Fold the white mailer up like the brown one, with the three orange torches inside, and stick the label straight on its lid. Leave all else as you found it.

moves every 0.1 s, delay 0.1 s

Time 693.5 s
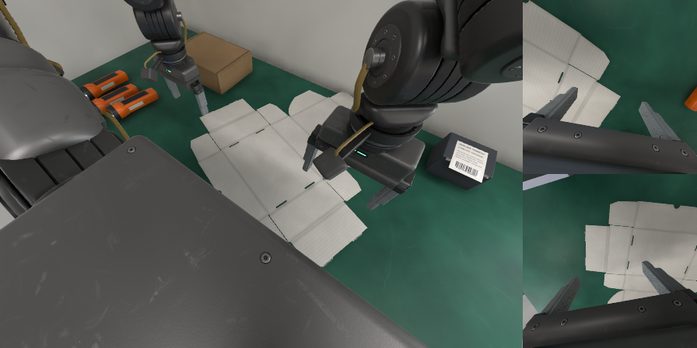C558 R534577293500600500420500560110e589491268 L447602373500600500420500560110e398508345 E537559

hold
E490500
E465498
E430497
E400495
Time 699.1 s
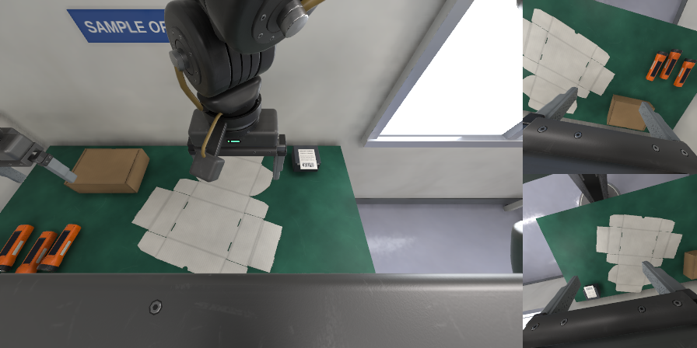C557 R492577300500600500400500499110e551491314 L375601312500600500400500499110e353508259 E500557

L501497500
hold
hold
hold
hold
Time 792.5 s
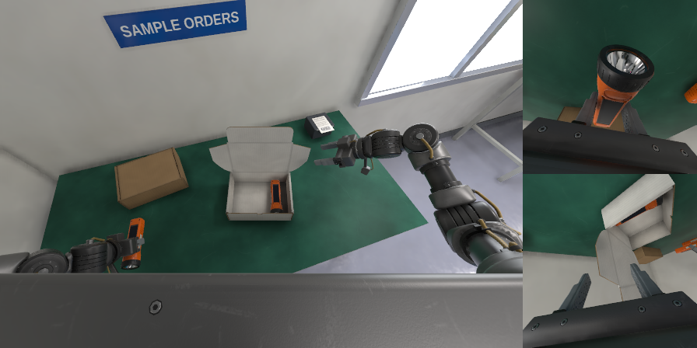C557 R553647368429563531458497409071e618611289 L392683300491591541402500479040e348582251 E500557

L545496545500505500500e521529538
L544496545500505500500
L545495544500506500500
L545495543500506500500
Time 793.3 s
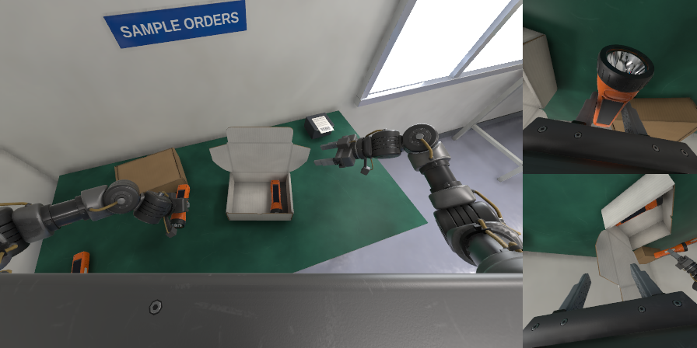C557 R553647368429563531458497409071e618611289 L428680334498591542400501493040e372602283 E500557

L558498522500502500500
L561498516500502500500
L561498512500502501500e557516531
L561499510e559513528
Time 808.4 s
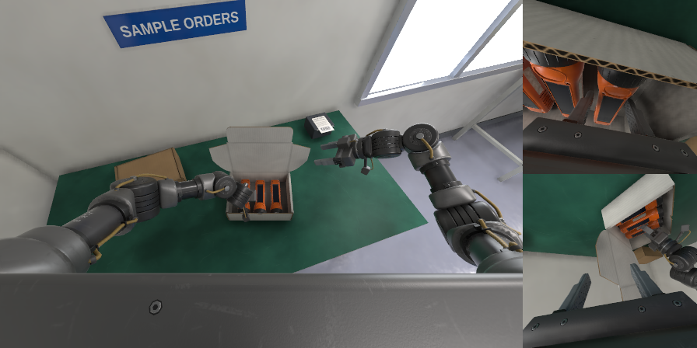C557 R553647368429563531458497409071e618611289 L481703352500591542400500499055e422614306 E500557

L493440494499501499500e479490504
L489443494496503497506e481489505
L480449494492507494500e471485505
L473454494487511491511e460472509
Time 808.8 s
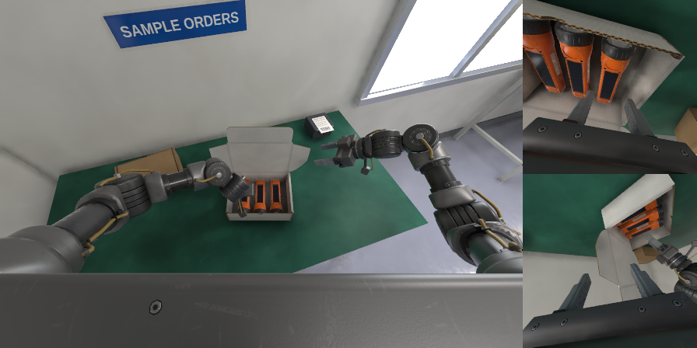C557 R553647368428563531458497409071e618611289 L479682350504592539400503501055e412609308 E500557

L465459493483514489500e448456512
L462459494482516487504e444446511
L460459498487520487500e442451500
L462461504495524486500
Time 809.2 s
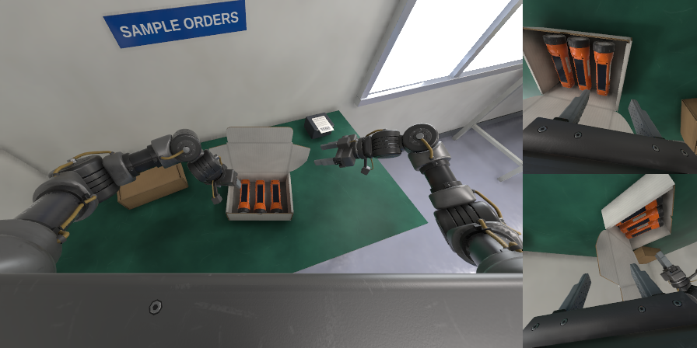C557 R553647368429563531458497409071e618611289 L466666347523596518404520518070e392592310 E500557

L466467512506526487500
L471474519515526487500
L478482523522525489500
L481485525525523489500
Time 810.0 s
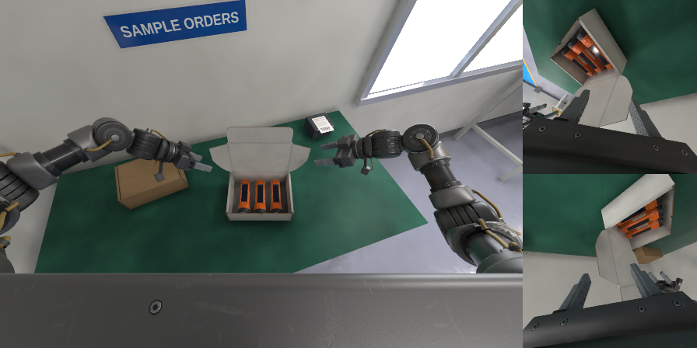C557 R553647368429563531458497409071e618611289 L447649362562573528443517580070e368586292 E500557

L490492514517513494500
L496497506
hold
hold
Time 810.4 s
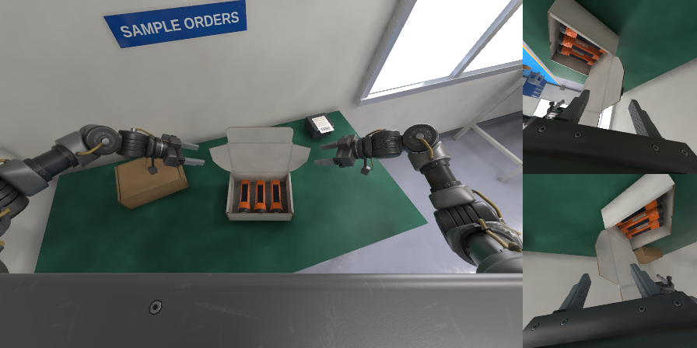C557 R553647368429563531458497409071e618611289 L444647366571563531457504590070e367586291 E500557

hold
hold
hold
Le502506498
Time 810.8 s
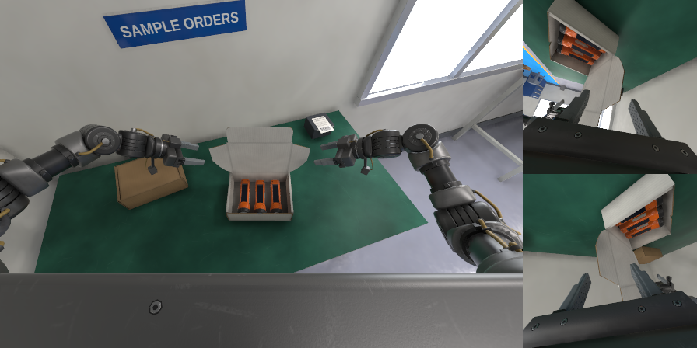C557 R553647368429563531458497409071e618611289 L444647367571563532457504590070e367586291 E500557

Le505515495
Le507521493
Le509523493
Le511523494
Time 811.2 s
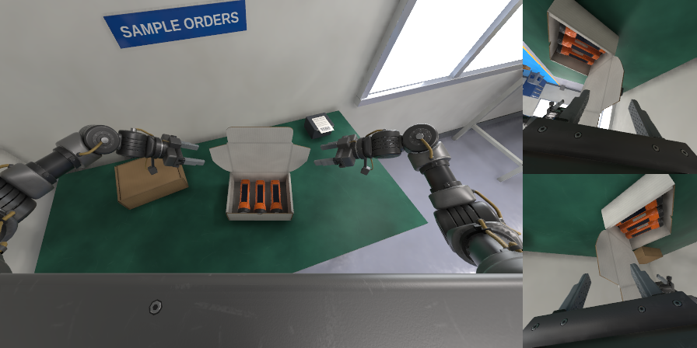C557 R553647368429563531458497409071e618611289 L444647366571563532457504590070e369593289 E500557

Le513523495
Le514523495
L501500500e516523496
Le517522497
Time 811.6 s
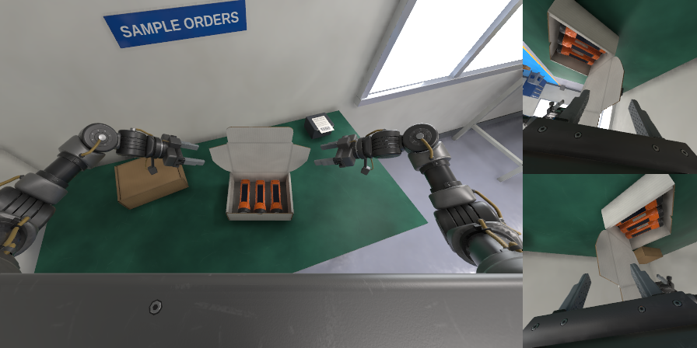C557 R553647368429563531458497409071e618611289 L444647366571563532457504590070e374602287 E500557

Le518521498
hold
L500500500e507508499
hold
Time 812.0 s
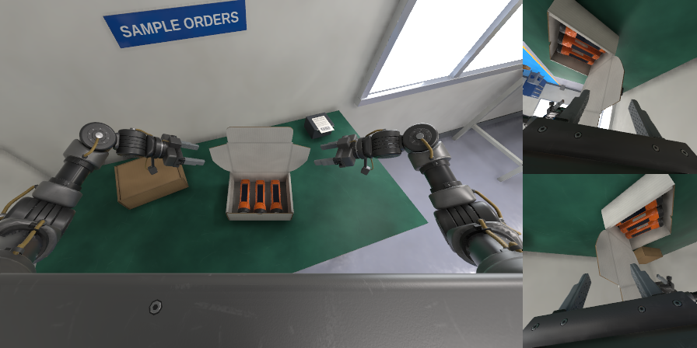C557 R553647368429563531458497409071e618611289 L444646366571563531457504590070e379607286 E500557

hold
hold
R491508504 L509507504
R483516508500499500500 L518515507
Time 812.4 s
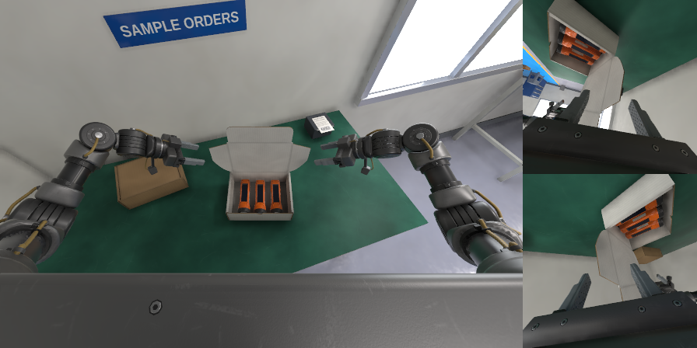C557 R552647368429563531458497409071e617612289 L444647367571563532457504590070e380608287 E500557

R476521510 L524521510
R477521511 L523521511501500500500
R476520510 L523520510
R478518508501501500484 L522518507501499500485
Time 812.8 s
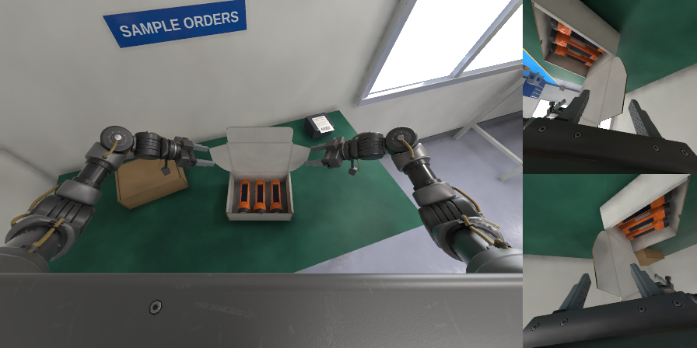C557 R544655371428563530459497409071e612613292 L452654370571563532457503590070e386611289 E500557

R484512500502507499500 L516512500502493500500
R491506492503515499466 L509506492504485500469
R495500487503520500500 L505501487503480500500
R495498486502521500465 L505498486502479500478
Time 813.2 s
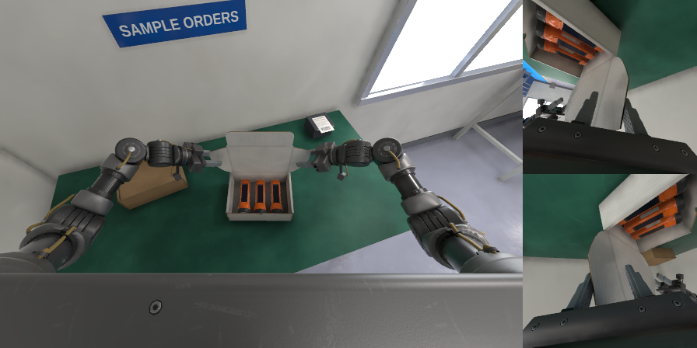C557 R539659371433563540448499415047e607619288 L458659370567562542446501584037e390616285 E500557

R494498490501521500500 L507498490501479500500
R493500493501521500474 L508500492500480500476
R491501495501521501500 L509500494500479499500
R494500495500521500500 L506500495500478500500
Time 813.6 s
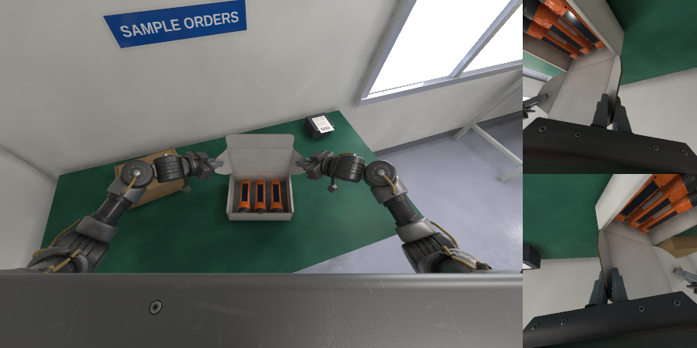C557 R535658367448561559425501434004e602630272 L462658366551561560424500565004e394627271 E500557

R496501495500522500500 L504500495500478500500
R495501496500521501500 L504500496500479499500
R494501497500521501500 L505500497500479499500
R494500498500521501500 L505499498500478499500
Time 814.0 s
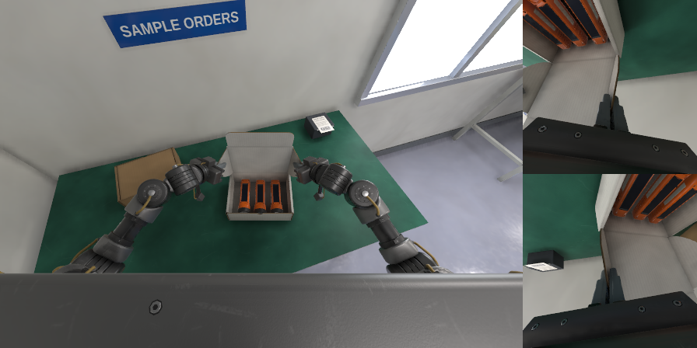C557 R533658366467561572409501458003e592637262 L464658364532561572409499541003e404635262 E500557

R493500498500521501500 L506499498500478498500
R493500498500521501500 L507499498500479498500
R493501498500520501500 L507500499500480498500
R492501499500520501500 L508500500500480499500
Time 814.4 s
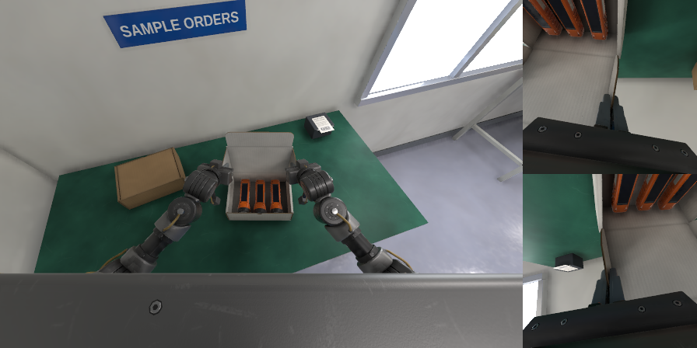C557 R530658365489561578401501485003e581640262 L466658364511561578401499514002e416639260 E500557

R491501500500520501500 L508500500500480499500
R492501500501518501500 L508500499501481499500
R494504494507511501500 L505503494506487499500e524501503
R497507487513504500500 L503506487513495499500
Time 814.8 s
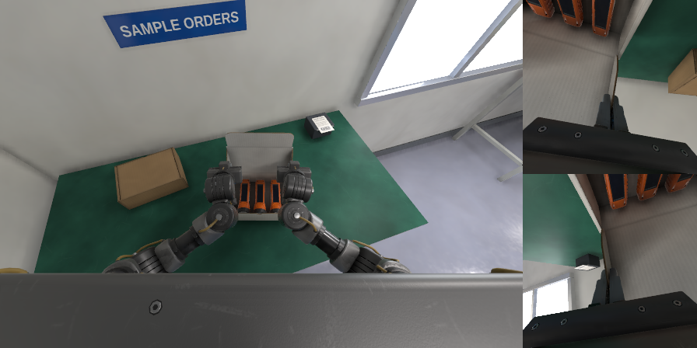C557 R528659363507559581400500509003e567639266 L469659362491559581401500489002e431639266 E500557

R498510483517500500500 L501509482517500500500
R499511482518500499500 L501510482518501500500
R499513484518500499500 L501511484518500500500
R499514485519499499500e509503482 L501512485519500500500
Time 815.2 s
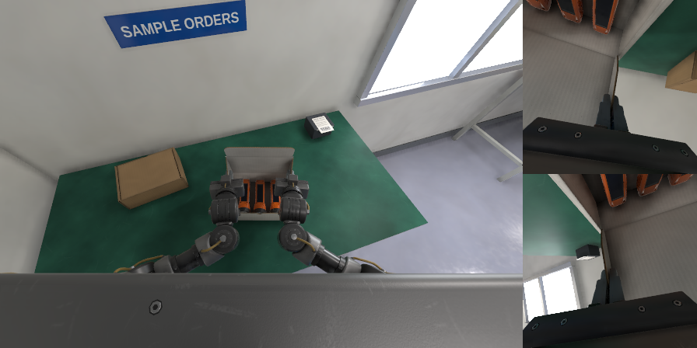C557 R528662358508540591401497510003e571642258 L469662357491540591401503489002e427641258 E500557

R499515486519499499500 L501513486518500500500
R500516486518499499500 L501514486518501501500
R500516487517499498500 L500514487517502502500
R500516488517497497500 L499515487517503503500
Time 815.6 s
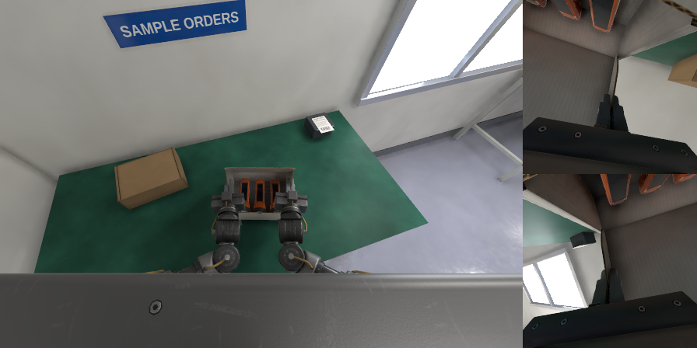C557 R528668351507513599400495508002e572643250 L469668350492513599401505491002e427642249 E500557

R501516489516495495500 L498514489516505504500
R502516490514493494500 L497513491514506505500
R502511493509495495500 L498509494509505504500
hold
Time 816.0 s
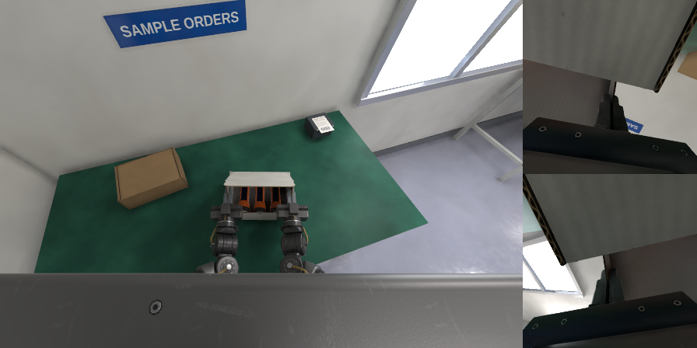C557 R529673347499493600400500499002e570643249 L468673346499493600400500499002e429643248 E500557

R499502499500500500500
hold
hold
L501499500499500500518
hold
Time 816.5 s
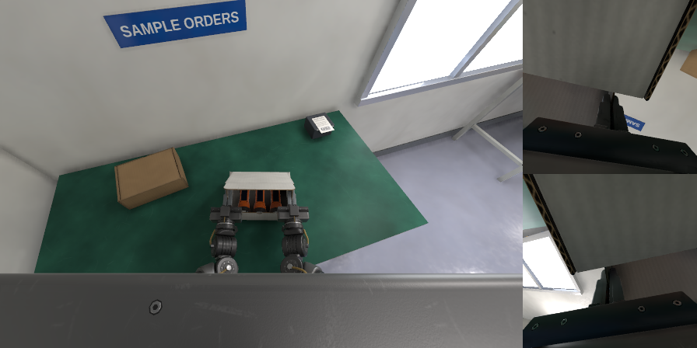C557 R529673347499493600400500499002e570643249 L468673346499492600400500499002e429643248 E500557

hold
hold
L500500500500500500500
hold
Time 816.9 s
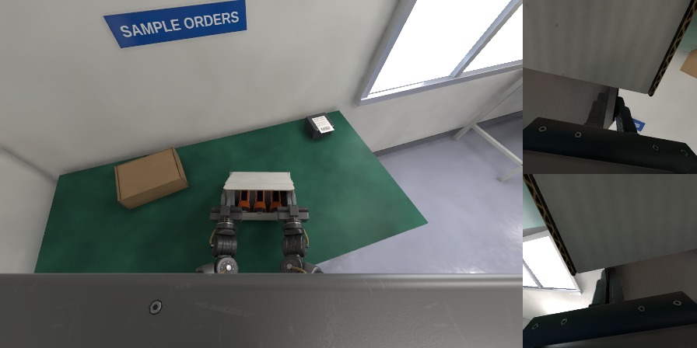C557 R529673347499492600400500499002e570643249 L468673346499493600400500499020e429643248 E500557

L500501488e497500495
L500503466e495501476
R500501500 L496498450499503504512e477499462
L489487449498509511500
L482474459497514518528
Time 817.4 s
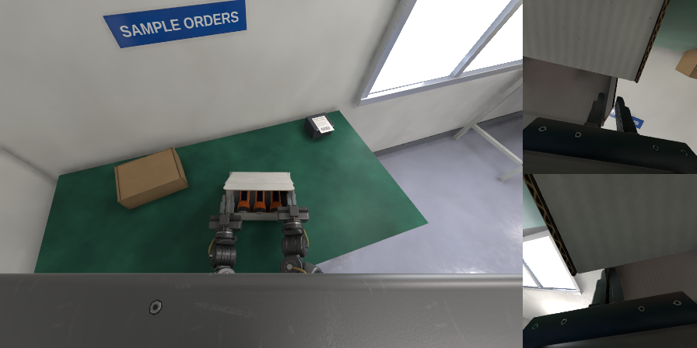C557 R529673347499492600400500499002e569643249 L468673333502494600400497501020e420642237 E500557

L481467467496518523500
L491462479495520525518
L509458494495522527500
L525456508495522526505
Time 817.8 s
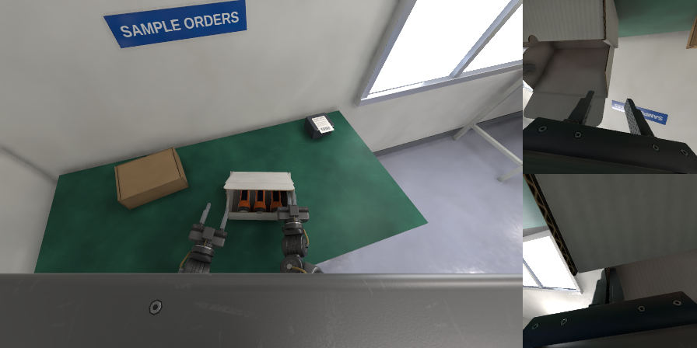C557 R529674347500492600400500500002e570643249 L463662322522503597406473522055e396634236 E500557

L534456515495521526500
L536457517495521525505e485484549
L537457517495520524500e493485556
L536459517495520524504
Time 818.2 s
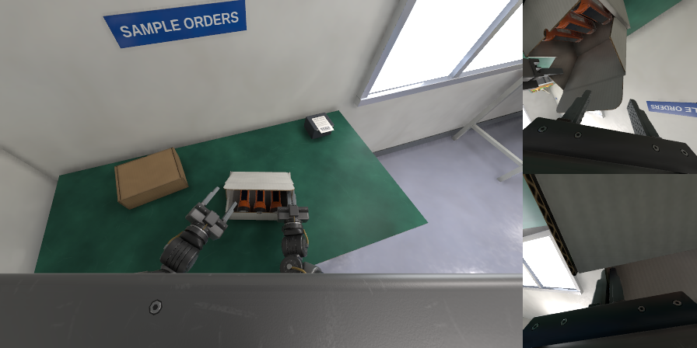C557 R529674347500492600400500500002e569643249 L475643327546524585434445551065e383625255 E500557

L537463517495520523500
L536472517495518521500e504465582
L536484519495515518500e509456585
L536496520495513516500e518443590
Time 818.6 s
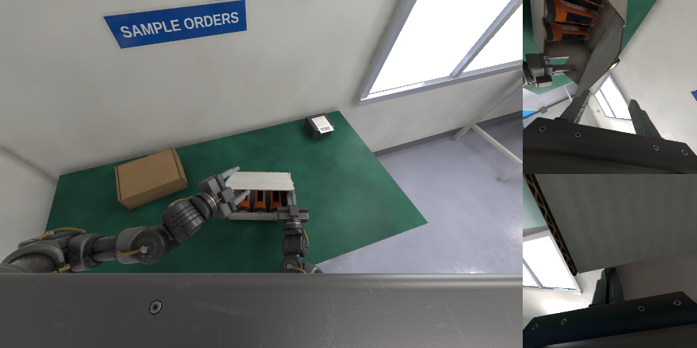C557 R529674347500492600400500500002e569643249 L489630333555545570468434568069e385614284 E500557

L536505522495512515500e531431593
L537509525494512515500
L535510524494510514500
L522507516495506509500
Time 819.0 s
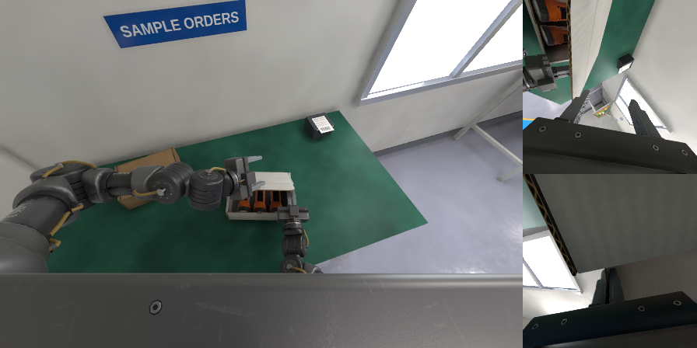C557 R529674347500492600400500500002e569643249 L502631341556557560490433573069e395596310 E500557

hold
hold
hold
hold
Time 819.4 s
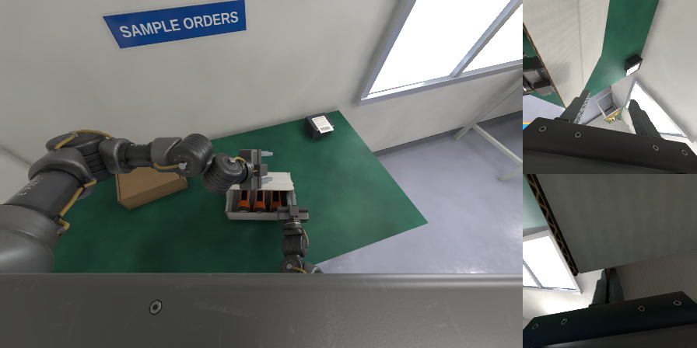C557 R529674348500492600400500500002e570643249 L507632345554564555499436576069e404588319 E500557

hold
L501501501
L501501501
hold
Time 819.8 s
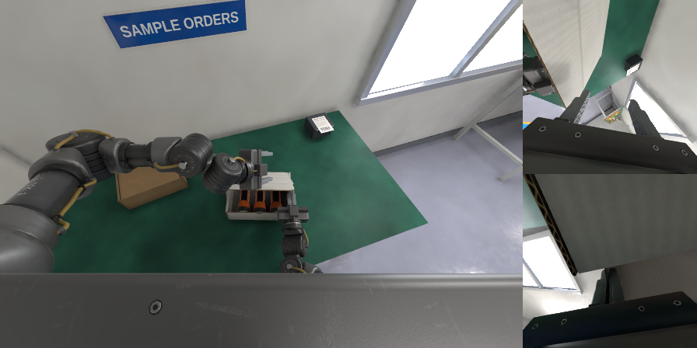C557 R529674347500492600400500500002e569643249 L507633345554564555499436577069e403588319 E500557

hold
L499510489500501501500
L499521478500502501500
L498532473496502500500
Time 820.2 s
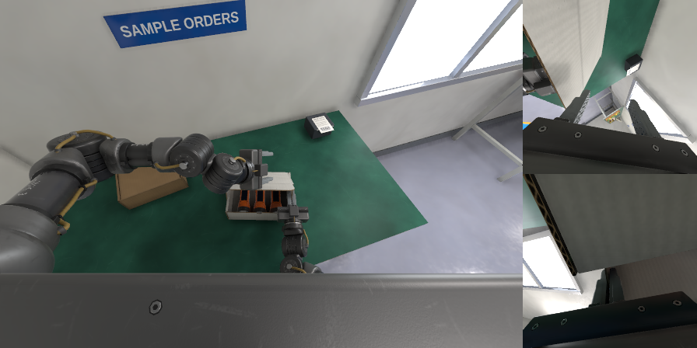C557 R529674347500492600400500500002e569643249 L508635342554564554500436577069e403591317 E500557

L498535479492501500500e497519487
L499540489489500500500e500513492
L500542498488500501503
L500541509488500501503
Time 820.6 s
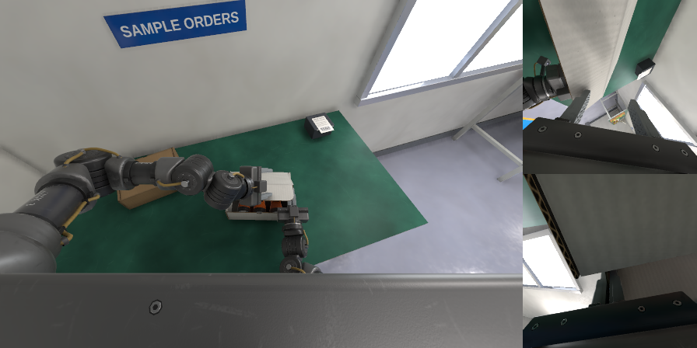C557 R529674347499491600400501499002e569643249 L508646336555568548500442582068e402597313 E500557

L499537516488500501497
L499531520489500501496
L499524521490500501487
L499515516
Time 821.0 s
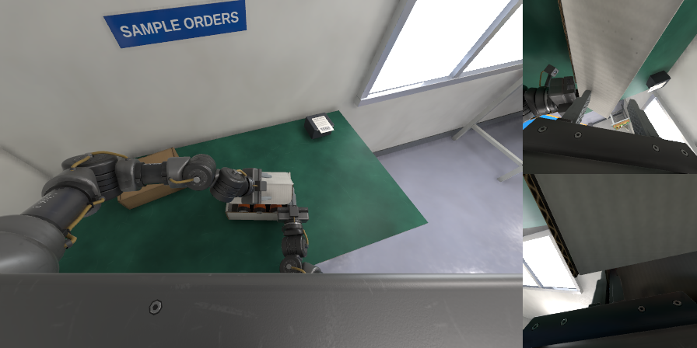C557 R529674348500492600400500500002e569643249 L508661342555575536500457590065e406599313 E500557

L499508509
L499504506
hold
hold
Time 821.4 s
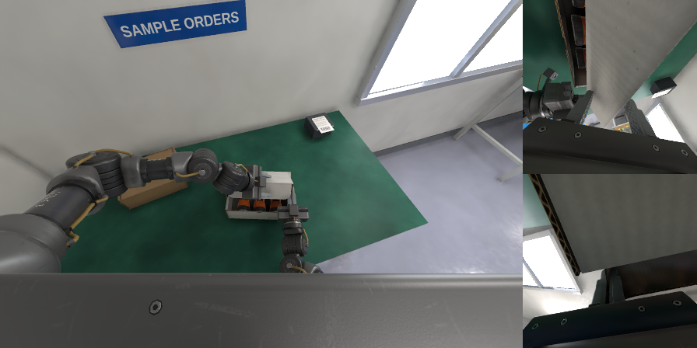C557 R529674348500492600400501500002e569643250 L508663344555577532501461592058e406598314 E500557

hold
hold
L499503506501501501500
R499501499499499501518 L499503507501501501492
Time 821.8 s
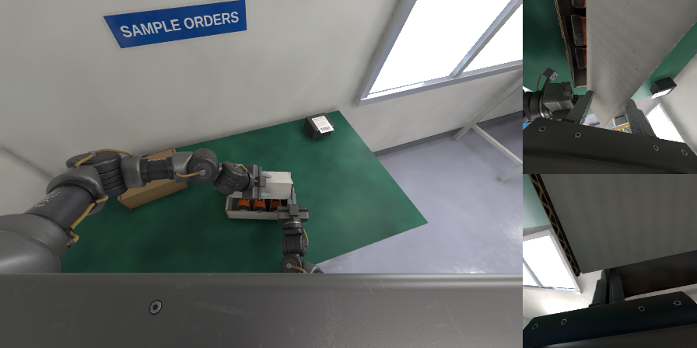C557 R529674348500492600400501500002e569643250 L508663344555577532501461592058e406598314 E500557

L498502507
hold
hold
hold
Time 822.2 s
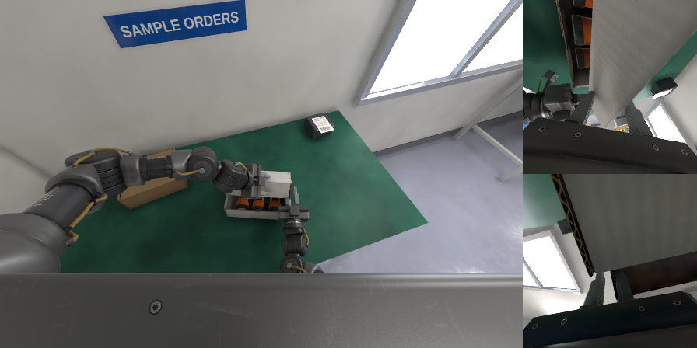C557 R529674348500493600400501500020e569643250 L507663344555578531502461592052e406598314 E500557

hold
R499499496
R499500481
R500501464
R504501455
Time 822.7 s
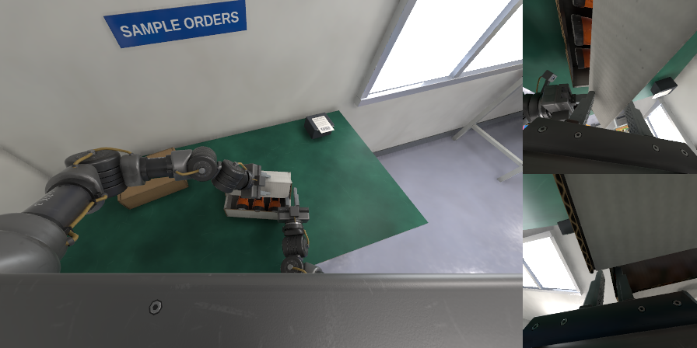C557 R530674346499493600400501499020e570643248 L507663344555578531503461592052e406598314 E500557

R515501458
R522500474
R518500488
hold
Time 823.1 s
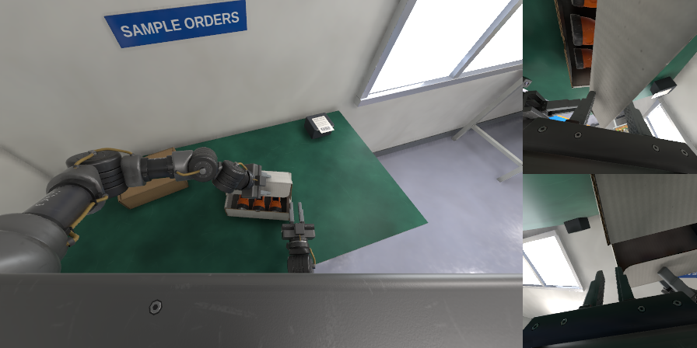C557 R534674331499493600400500499020e577643237 L507663345555577532502461592051e407598314 E500557

hold
L499500501500500500500
hold
hold
